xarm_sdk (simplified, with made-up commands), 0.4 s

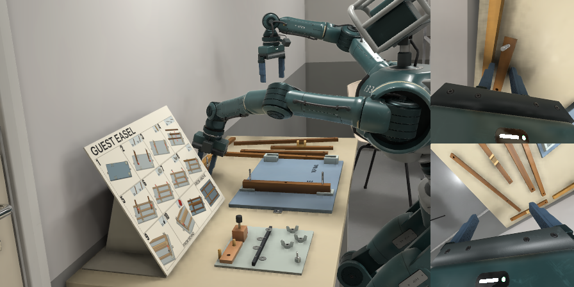R 481 -404 1053, -1 -1 -100, 42 91 -1, 110. L 646 -9 801, 30 0 -95, -95 -1 -30, 33. Base. Camera 111 1533 1323, 29 -92 -26, -96 -29 -6
right.set_servo_cartesian([480.6, -403.9, 1053.0, -179.4, -0.1, 155.1])
right.set_gripper_position(850)
left.set_servo_cartesian([646.3, -8.6, 800.7, -162.7, 0.0, -89.2])
left.set_gripper_position(255)
base.move(0.0, 0.0, 0.0)

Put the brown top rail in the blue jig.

left.set_servo_cartesian([646.3, -8.8, 801.1, -163.1, -0.3, -89.2])
left.set_gripper_position(185)
base.move(-0.2, 0.1, 0.0)
